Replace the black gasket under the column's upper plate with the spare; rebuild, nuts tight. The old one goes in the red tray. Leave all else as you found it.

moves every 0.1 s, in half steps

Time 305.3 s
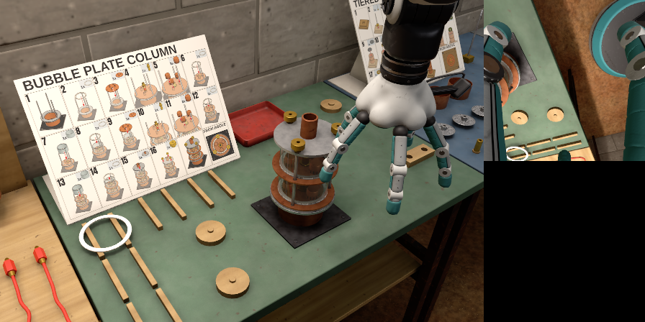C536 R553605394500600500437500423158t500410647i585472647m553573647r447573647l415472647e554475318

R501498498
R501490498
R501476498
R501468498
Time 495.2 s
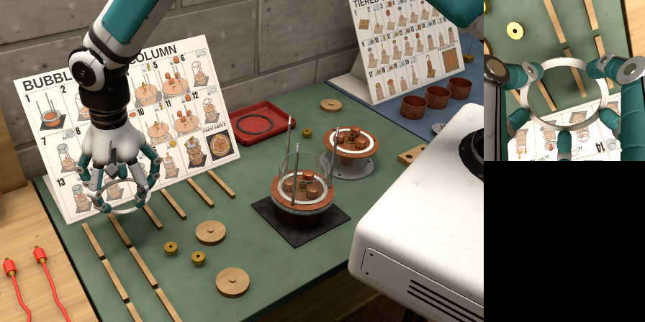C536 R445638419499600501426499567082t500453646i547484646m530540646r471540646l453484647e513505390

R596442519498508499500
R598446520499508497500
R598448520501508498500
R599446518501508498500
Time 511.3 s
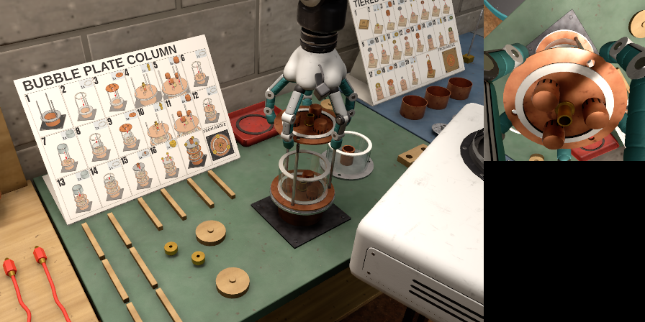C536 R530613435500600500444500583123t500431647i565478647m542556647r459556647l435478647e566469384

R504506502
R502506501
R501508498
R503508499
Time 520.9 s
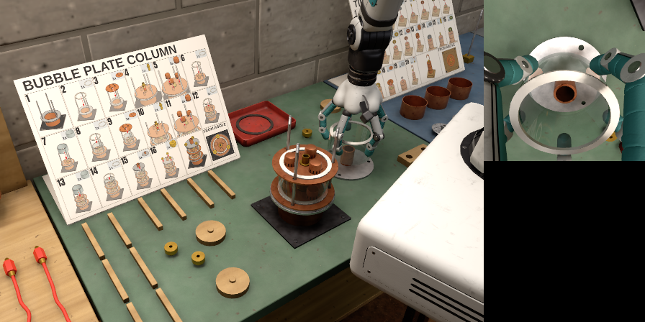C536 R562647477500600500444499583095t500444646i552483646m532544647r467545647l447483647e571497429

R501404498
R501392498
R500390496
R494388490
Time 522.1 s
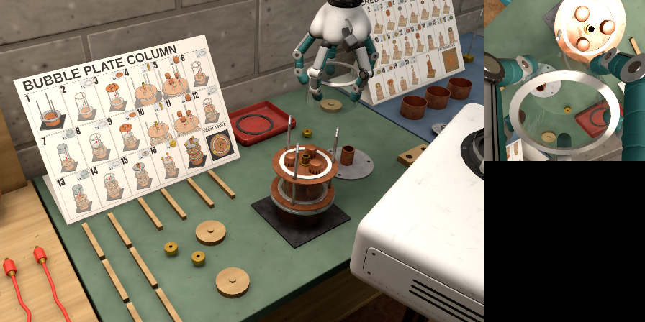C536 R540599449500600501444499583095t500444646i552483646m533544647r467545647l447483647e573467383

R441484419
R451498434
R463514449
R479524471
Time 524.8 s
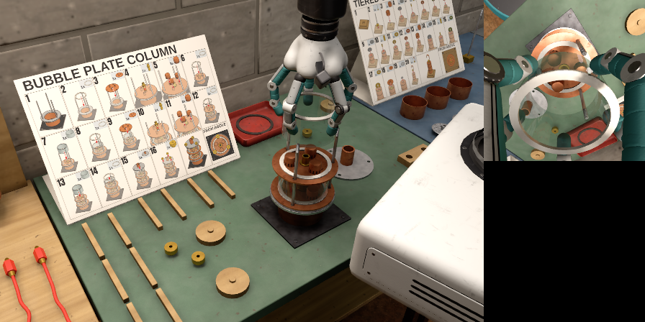C536 R530607435500600500444500583095t500444646i552483646m533544647r467544647l447482647e569467381

hold
R503498499
R503506499
R503522499
R503536499
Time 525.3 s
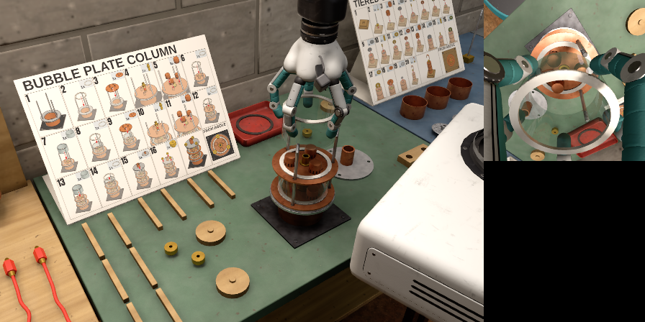C536 R530610435500600500444500583095t500444646i552483646m533544647r467544647l447482647e567468383

R502546501
R502550501
R501548498i489503499r505493499
R501538498
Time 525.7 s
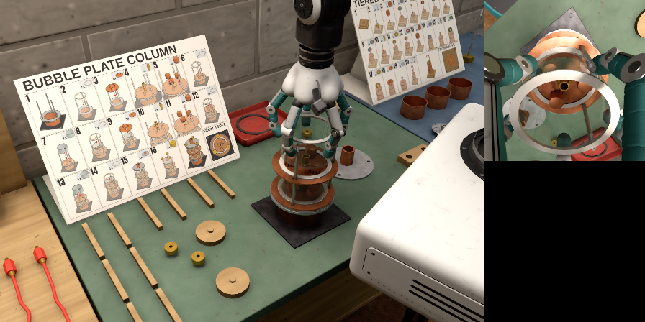C536 R530621435500600500444500583095t500444646i552483646m533544647r467544647l447482647e561472391

R503526499
R503514499
hold
hold
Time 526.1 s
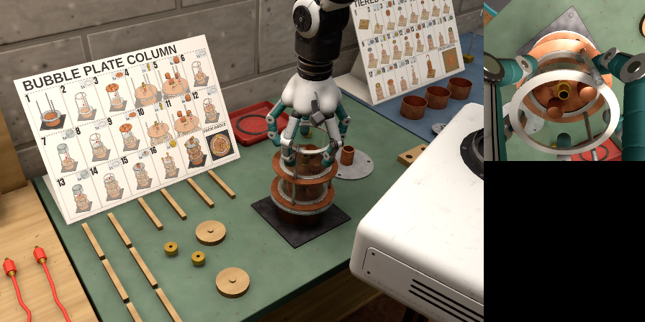C536 R530625435500600500444500583094t500444646i552482647m533544647r467544647l447482647e559474394

hold
Rt500504500i495501500m498496500r502497500l505501500
R503498499t500501500i500500501m500500501r500500501l500500501
Rt500499500i501500500m500501500r500501500l499500500
hold
Rt500499500i501500500m501501500r499501500l499499500
Rt500499500m501501500r499501500l499499500
Rt500496500i504498500m503503500r497503500l496498500
R503496499i503499500l497499500
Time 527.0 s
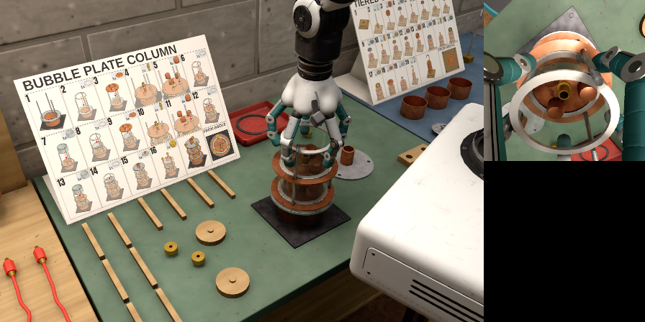C536 R530625435500600500444500583100t500441647i555482647m534546647r466547647l445481647e559474394

R503480499i503499500m502503500
R503462499r500502500
R503442499l499501500
R504428502
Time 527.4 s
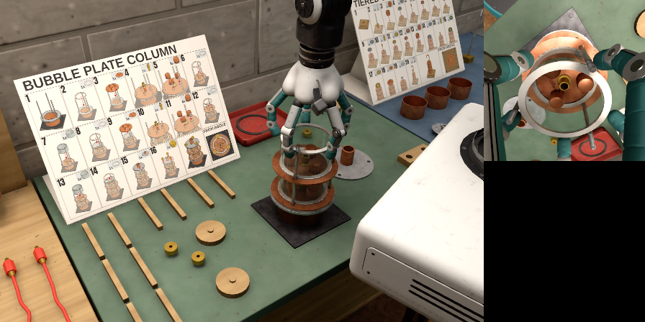C536 R530617435500600500444500583106t500439647i557481647m536549647r464549647l443481647e564470388

R510416512
R519414524
R538444549
R557482573
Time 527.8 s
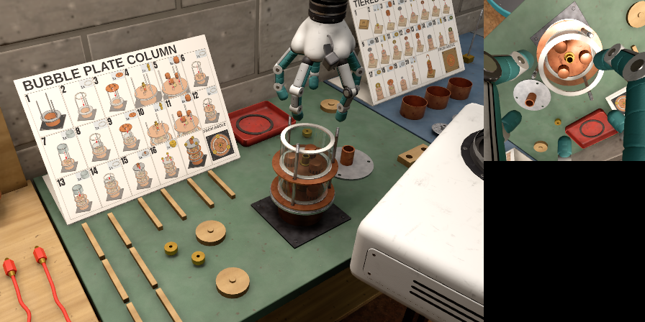C536 R535601441499600501444499583106t500439647i557481647m536549647r465549647l442481647e572467379

R565514583
R564532585
R563540583
R562544580
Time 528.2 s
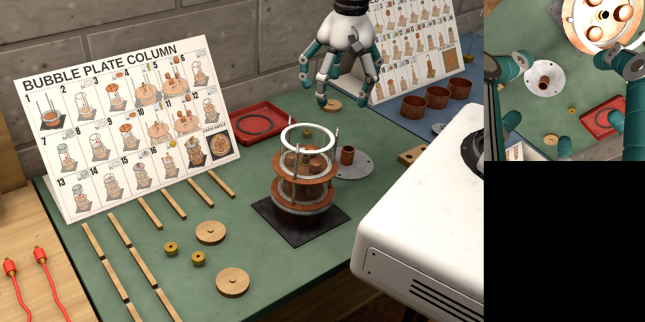C536 R548606459499600500444500583106t500439647i557481647m536549647r465549647l442481647e572470392

R561550577
R557560573
R545576557
R532592542
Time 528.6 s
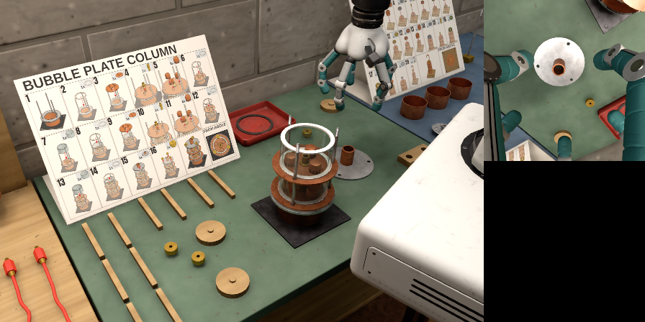C536 R559617473499600499444500583106t500439647i557481647m536549647r465549647l442481647e573479410

R519600524
R509600509
R503580499
R502554496
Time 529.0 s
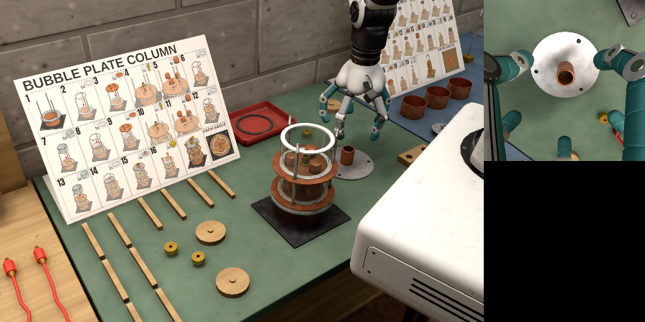C536 R562640478500600499444500583106t500439647i557481647m536549647r465549647l442481647e572491424

R500526496
hold
hold
R501498498
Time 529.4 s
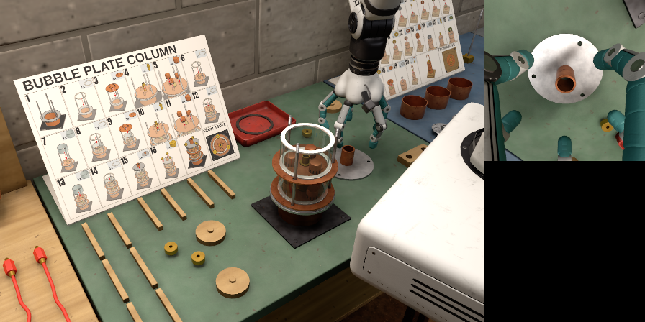C536 R562644478500600500444500583106t500439647i557481647m536549647r465549647l442481647e571493426

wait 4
R499498497
hold
hold
hold
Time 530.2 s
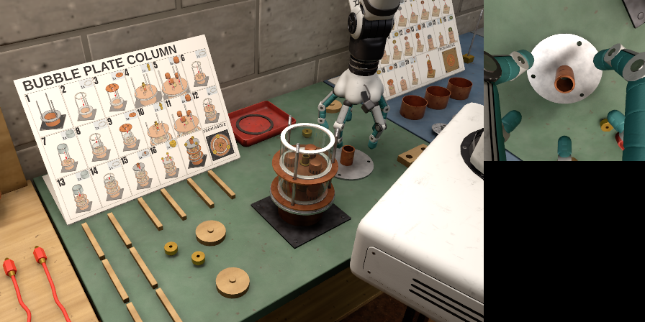C536 R562644478500600500444500583106t500439647i557481647m536549647r465549647l442481647e571493426

R502516496t500504500i497501500m498498500r501497500l503501500
R502536496t500507500i494503500m496495500r504495500l506502500
R501548498t500510500i491504500m494492500r506492500l509503500
R500550500t500511500i490504500m493491500r507491500l511503500
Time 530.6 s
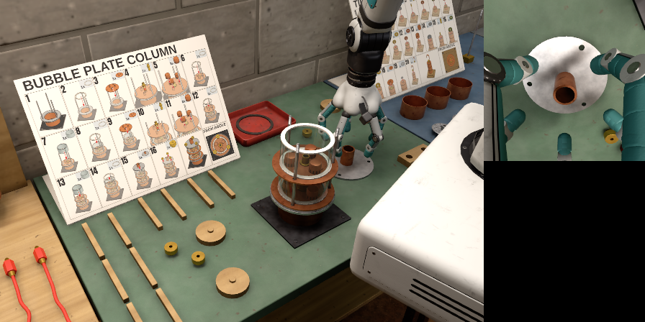C536 R562652478500600500444500583091t500447647i551484647m532543647r469544647l448483647e570498430

R501542498t500511500i489503500m493491500r507490500l511503500
R501526498t500511500i489503500m493490500r507490500l511503500
R502512496t500511500i488504500m493490500r507490500l511504500
Rt500511500i488504499m493490499r507490499l512504499
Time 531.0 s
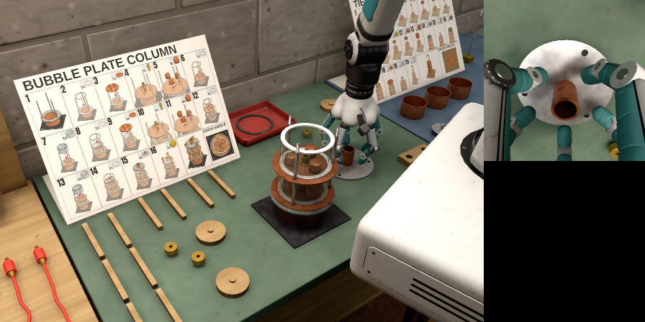C536 R562657478500600500444500583063t500461647i538488647m524532647r477532647l461487647e570503433

Rt500511500i489504499m493491499r507491499l512504499
Rt500503499i495502498m497496498r503495498l506502498
Rt500501500i499500500m499500500r500499500l501500500
Rt500502500i498501500m499499500r501498500l502501500
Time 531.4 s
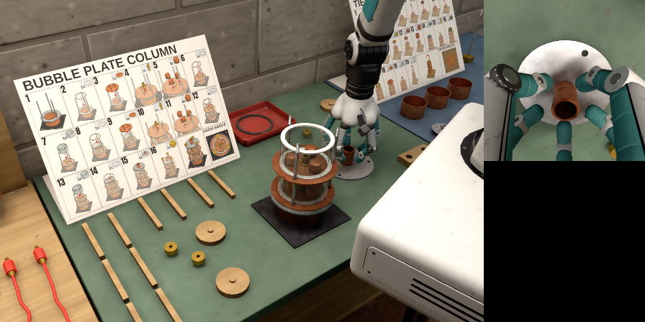C536 R562657478500600500444500583050t500467646i531490646m519527646r481526646l469490646e570503433

Rt500502500i498500500r501499500l502501500
Rt500505498i493502498m496494498r504494498l507502498
Rt500501500i499500500m499499500r501499500l501500500
Rt500503501i497501501m498497501r502498501l503501501
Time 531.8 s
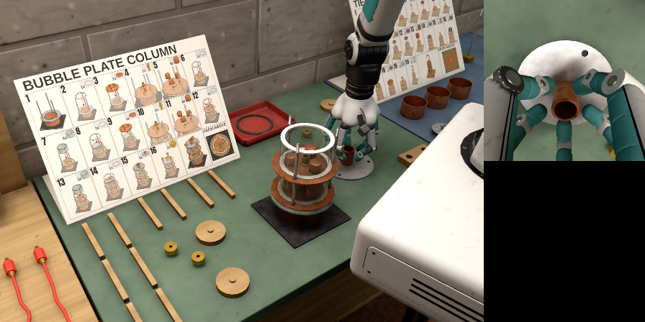C536 R562657478500600500444500583042t500471645i527491645m517524645r483523645l473491645e570503433

Rt500502501r501499501
Rt500504501i497501501m498497501r502497501l503501501
Rt500505500i495502500m497496500r503496500l505502500
Rt500505500i495502500m497495500l505502500
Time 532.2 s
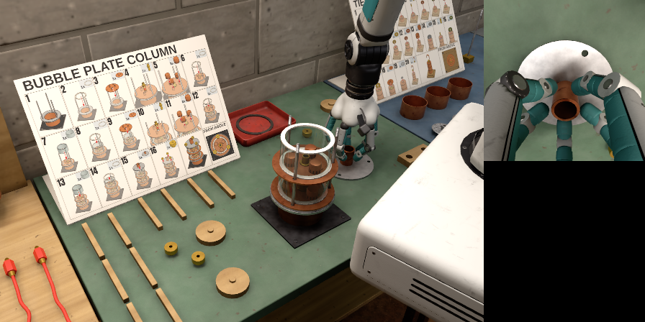C536 R562657478500600500444500583036t500474647i525492647m515522647r485521647l475492647e570503433

Rt500506500i495502500m497495500r503496500l505502500
Rt500505500i495502500m497495500r503496500l505502500
Rt500505500i495502500m499499500r503496500l506502500
Rt500501500i499500500r500500499l506502500
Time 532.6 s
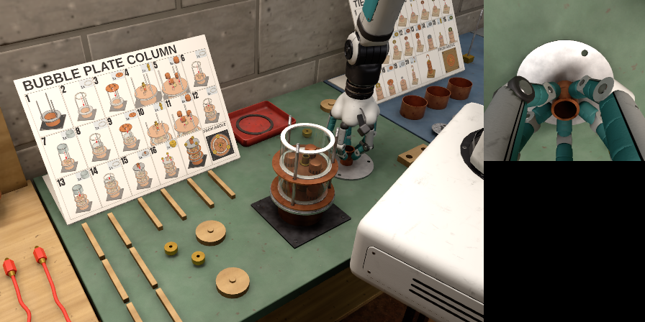C536 R562657478500600500444500583027t500480647i520494648m514518648r487518647l480494648e570503433

Rt500505497i493502496m495493496r504495496l506502496
Rt500509495i488504493m491488493r508490494l511503493
Rt500510495i486504492m490486492r509488493l513504492
hold
Rm491488493r508490494
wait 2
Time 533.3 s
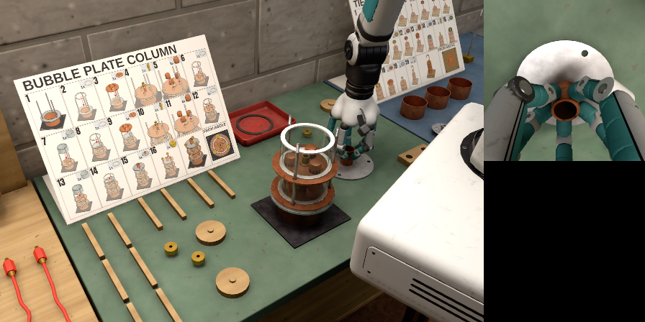C536 R562657478500600500444500583025t500481646i519494646m513517647r487517646l481494647e570503434

R501488498
R501476498
R501452498i487505493m490488492r509489493l514504492
R501428498t500511494i485505492m489486491r510488492l515505491
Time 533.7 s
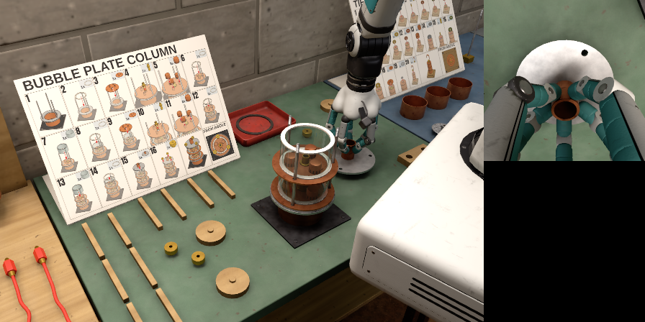C536 R562651478500600500444500583025t500481646i519494646m513517647r487517646l481494647e570499431

R501404498t500512494i483506491m488485490r511487491l517505490
R501392498t500513493i482506490m488484489r512486490l518506489
R500388500
R499388497
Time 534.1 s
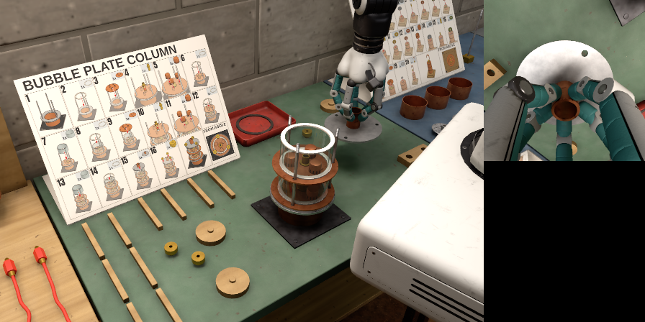C536 R562628478500600501444499583025t500481646i519494647m513517647r488517646l482495646e573486419

R495390493
R489394483
R476404465
R462418447
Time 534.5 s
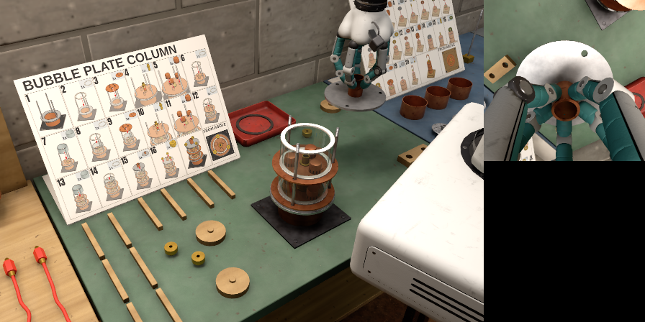C536 R558607472500600501444499583025t500481646i519494647m513517647r488517646l482495646e574475402

R450442431
R442460420
R439472414
R439476414
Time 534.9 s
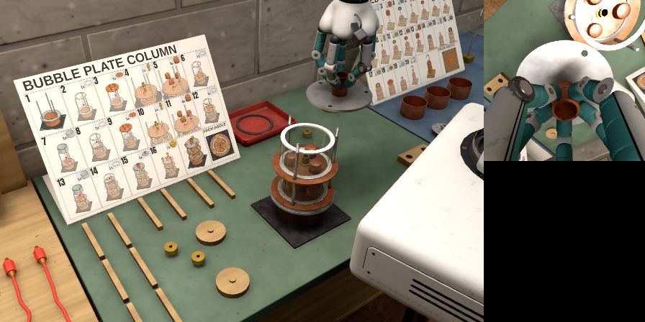C536 R547600457500600501444499583025t500481646i519494647m513517647r488517646l482495646e573468386

R439480414
R440482417
R446496427
R456512441t500512494m487484489r512487491l517505490
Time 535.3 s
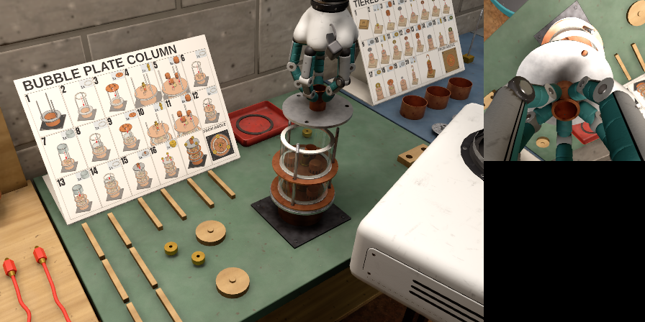C536 R533598438500600501444499583025t500481646i519494647m513517647r488517646l482495646e573466376

R476522465
R491522486
R499514497
hold
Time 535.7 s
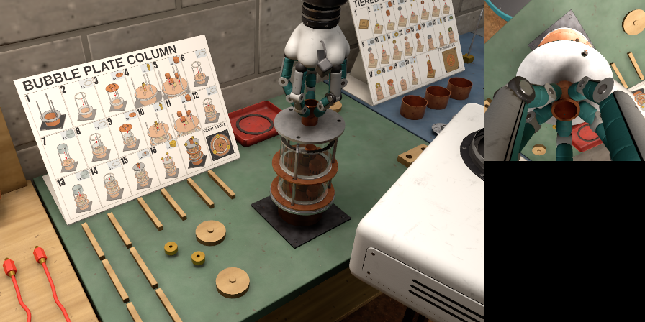C536 R530603435500600500444500583025t500481646i519494647m513517647r488517646l482494646e571466377

hold
hold
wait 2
R504496502
hold
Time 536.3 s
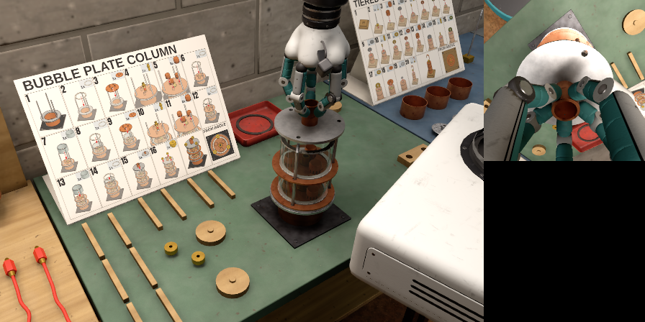C536 R530603435500600500444500583025t500481646i519494647m513517647r488517646l482494646e571466377

hold
hold
R503498499500498500500
R503502499501498503500
R503506499500498504500
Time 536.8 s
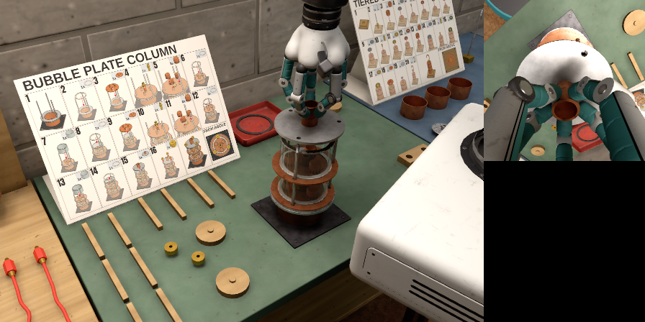C536 R530603435499600500444499583025t500481646i519494647m513517647r488517646l482494646e571466377

R503506499i482505489m487484488r513488491l517506490
R502506501
R503506499
R503506499
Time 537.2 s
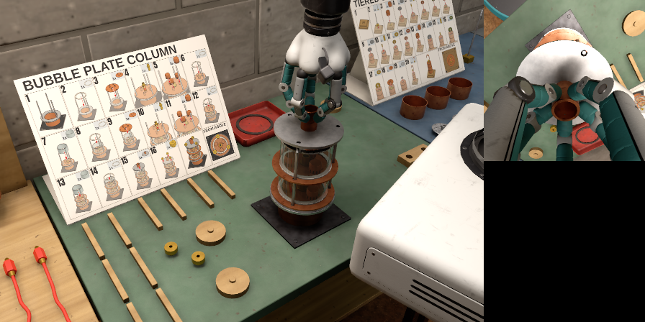C536 R531606435498600500443499582025t500481646i519494646m513517647r488517646l482495646e570467379

R503506499
R503508499
R503508499
R503506499
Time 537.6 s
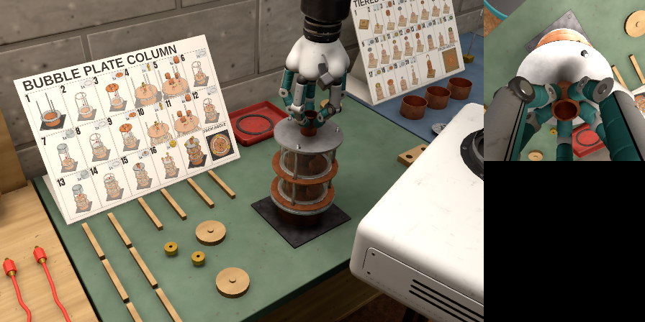C536 R531608435498600500443499582025t500481646i519494646m513517647r488517646l482495646e569467381

R503506499
R503506499
R503504499
hold
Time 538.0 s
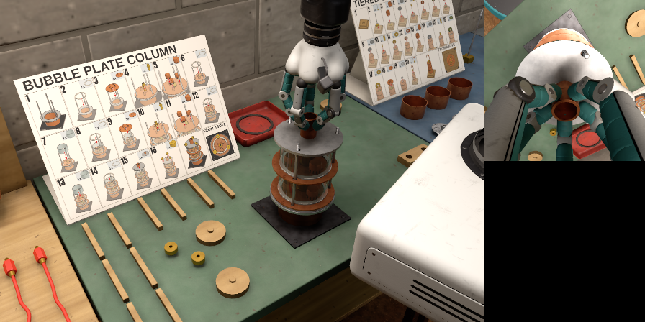C536 R531610435498600500443499582024t500482646i519494646m513517647r488517646l482495646e568468382

R503496499
hold
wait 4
R503498499t500507497i490503495m492491495r507493496l510502495
Rt500501500i499500500m499499500r501499500l501500500
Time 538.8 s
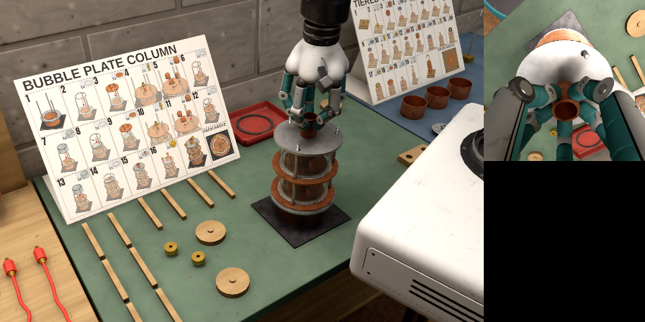C536 R531610435498600500443499582025t500481646i519494646m513517647r488517646l482495646e568468382

Rt500499500i501500500m500501500r500501500l499500500
hold
Rt500499499i500500499m500500499r500500499l499500499
R501496498i500499499m500500499r500501499
R501482498t500495499i504498499m502503499r498503499l496498499
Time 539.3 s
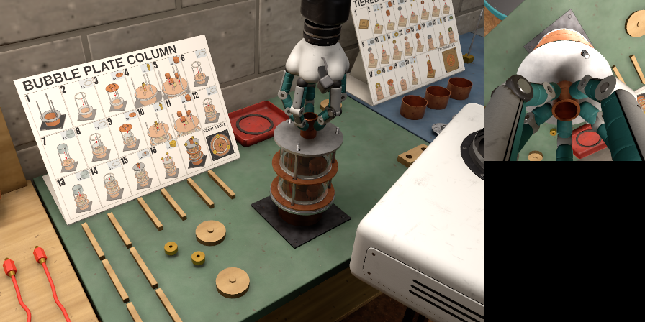C536 R531609435498600500443499582029t500480646i521494647m514519647r487519646l480495646e568468382

R501464498t500494500i505498500m503504499r496505500l494497500
R497440496500496500500m502503500
R487428491500490500500r498502501l497499501
R462452473500486500500r500499500
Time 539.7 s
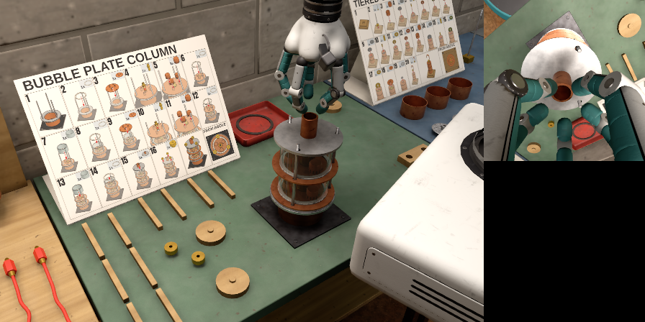C536 R529598434498600500440498580039t500474646i525492646m516522647r483524646l474492646e574465373

R439490457500482500500r501498500
R430526452501480498500m499499500
R431550455498480499500
R433560456498478499500
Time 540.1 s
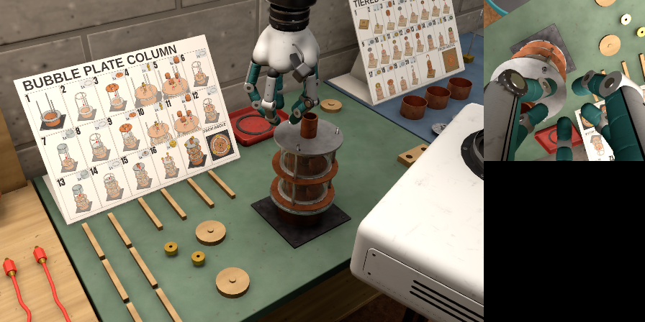C536 R517600425499600501431499572038t500474646i525492646m516522647r484522646l474492647e568466375

R436560455500478500500
R436560453499478502500
R434560454499480502500
R434562454499480502500
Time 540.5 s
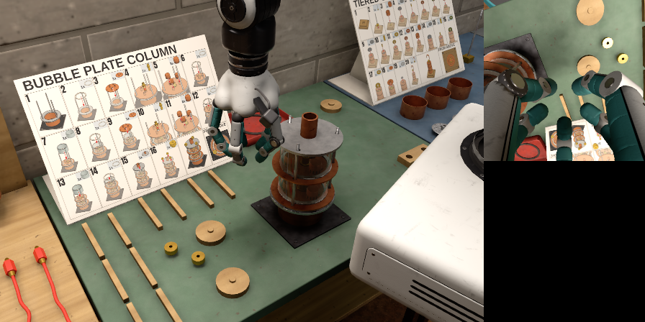C536 R500615414500600500419500558037t500474646i525492646m516521647r484522646l474492647e552471380

R436562455499478502500
R439564457499478502500
R443566459499480502500
R451572463500480500500
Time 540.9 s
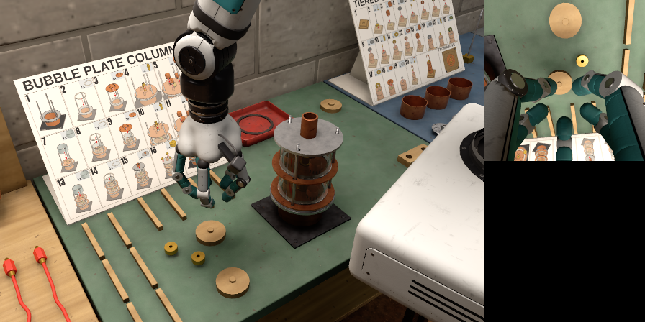C536 R487627405500600500411500546037t500474646i525492646m516521647r484522646l474492647e536480382

R462574473500482500500
R479560484499488502500
R492542494
R501520498
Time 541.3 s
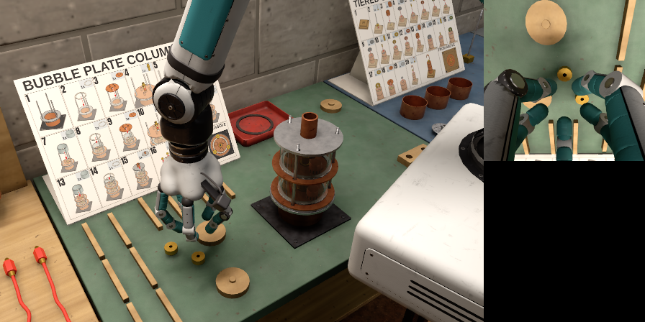C536 R480642400501600500407501536037t500474646i525492646m516521647r484522646l474492647e524490383

R504506500
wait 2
R502498501
hold
R503500499t500501500i499500500m499499500r501499500l502500500
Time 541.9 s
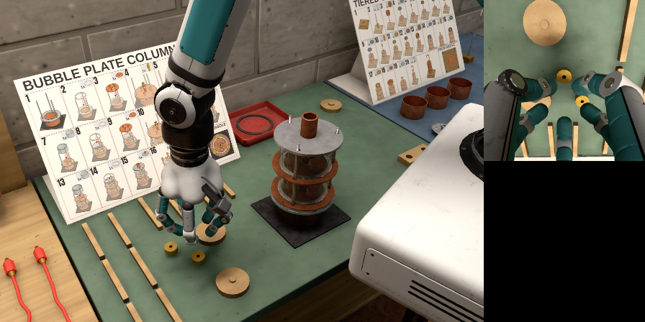C536 R479643400500600500407500536037t500474646i525492646m516521647r484522646l474492647e524490384

R502514501i497501499m498497499r502498499l504501499
R502530501t500505498i492503497m494492496r505493497l509503496
R504550502t500499500i501500500m500499500r499500500l501500500
R504564502t500504499i495501498m497496498r503496498l505501498
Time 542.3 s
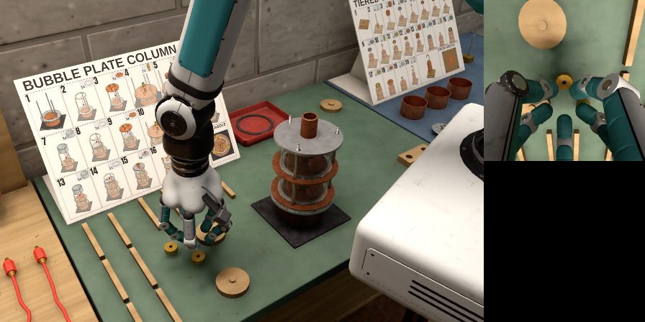C536 R479650400500600500407500536028t500476645i521493645m512517645r487518645l480494645e519495385

R502560501t500498502i503499502m503504502r498502502l496499502
R502548501t500501499i497501499m499498499r502498499l502501499
R503534499t500498501i503499502m502504502r498503502l496499502
R504522500r499502501
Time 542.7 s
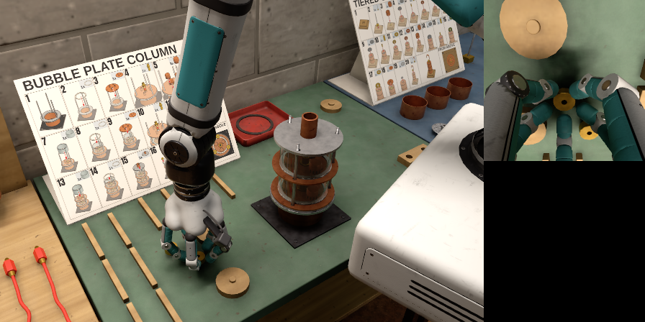C536 R479661401501600500407501536029t500476646i521493645m513517645r487518645l479493645e513504388

R502510501
hold
Rm501500500
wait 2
Rt500504500i497501500m498497500r502497500l504501500
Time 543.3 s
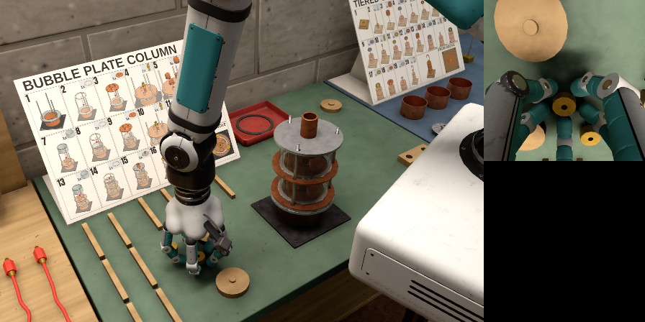C536 R479663401500600500407500536034t500475647i524492647m515520647r486520646l476493647e513505388

Rt500505500i495502500m497496500r503496500l505501500
Rt500505500m497496500l506502500
Rt500505500i495502500m497496500r503496500l506502500
Rt500505500i495502500m497496500r503496500l506502500
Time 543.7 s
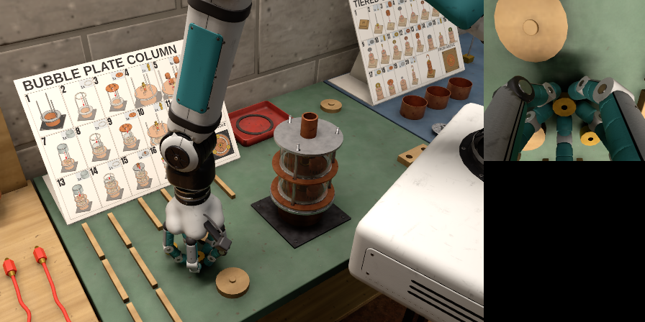C536 R479663401500600500407500536024t500480647i519494647m512516647r488516647l481494647e513505388

Rt500501500i494502500m498498500r503496500l501500499
Rt500503498i496501498m497497498r502497498l505501497
Rt500506497i492502495m495493495r504494496l509503495
Rt500508496i490503493m494491494r506492494l512504494
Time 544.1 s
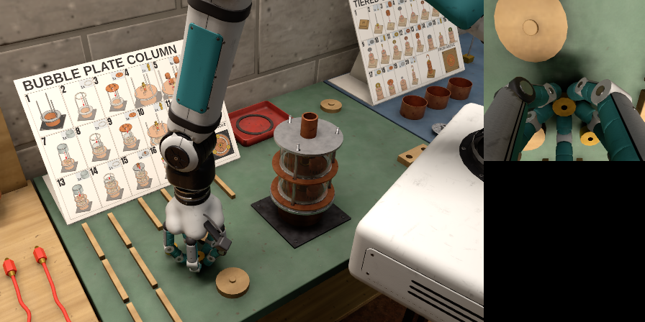C536 R479663401500600500407500536022t500481647i518494647m511515647r489515647l482494647e513505388

hold
Ri491503495m495492495
Rl510503495
hold
hold
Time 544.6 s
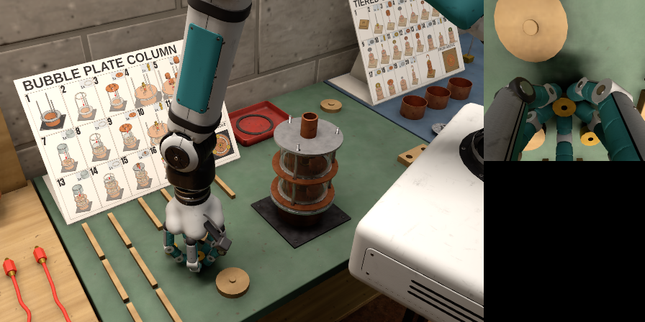C536 R479663401500600500407500536021t500482647i517494646m511515646r490514646l483495647e513505388

R503488499
R503476499
R502452501
R504428502m494493496r505493496l511502495
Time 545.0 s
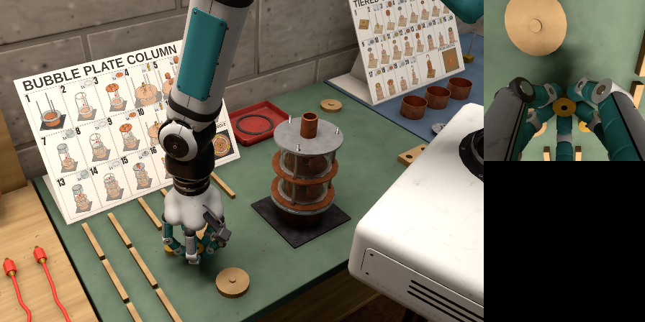C536 R479656401500600500407500536021t500482647i517494646m511515646r490514646l483495647e515501387

R505408503500496500500
R511396506500488500500
R520394517500472500500
R532400530500458500500
